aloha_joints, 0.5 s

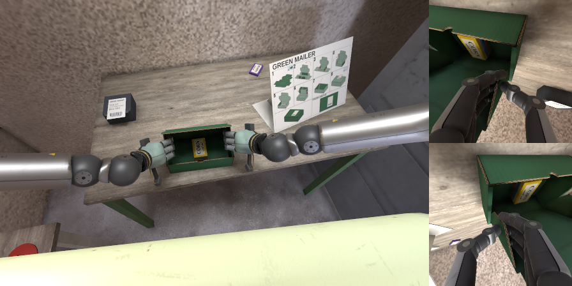R joints 78 53 -121 124 -2 -43 23, 509 -106 933, 62 38 -69, -25 93 29, 0, tips 0 -7 143, 23 6 146, 0 8 147, -23 10 146. L joints 75 54 -121 128 2 -52 24, 496 130 932, 67 -28 -69, 10 95 -29, 1, tips 0 8 143, 23 1 144, 0 -10 147, -23 -11 147. Torso joints 829. Base. Head -6 58. Camera 122 -6 1540, 52 -5 -85, -10 -100 0
[1.304, 0.951, -2.116, 2.226, 0.031, -0.915, 0.420, 0.00, 0.000, 0.008, 0.143, 0.023, 0.001, 0.144, 0.000, -0.010, 0.147, -0.023, -0.011, 0.147, 1.358, 0.921, -2.117, 2.166, -0.041, -0.748, 0.397, 0.00, 0.000, -0.007, 0.143, 0.023, 0.006, 0.146, 0.000, 0.008, 0.147, -0.023, 0.010, 0.146, 0.829, 0.000, 0.000, 0.000, -0.100, 1.018]

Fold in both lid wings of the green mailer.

[1.305, 0.950, -2.114, 2.226, 0.028, -0.915, 0.423, 0.21, 0.000, 0.027, 0.145, 0.023, -0.022, 0.146, 0.000, -0.019, 0.147, -0.023, -0.020, 0.146, 1.358, 0.922, -2.118, 2.160, -0.048, -0.739, 0.402, 0.00, 0.000, 0.013, 0.132, 0.023, -0.005, 0.140, 0.000, -0.008, 0.139, -0.023, -0.008, 0.138, 0.829, 0.000, 0.000, 0.000, -0.103, 1.018]
